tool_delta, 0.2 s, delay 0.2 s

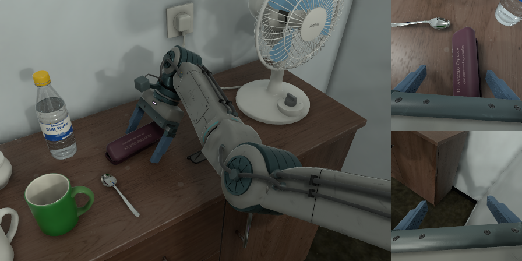R 900 492 639, -71 50 49, 38 -30 87, 110. L -119 563 622, -45 83 -33, -58 0 81, 110. Camera 592, 1 64 77, 100 -1 0

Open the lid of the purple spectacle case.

R500500500500500500500 L494486509497500505500
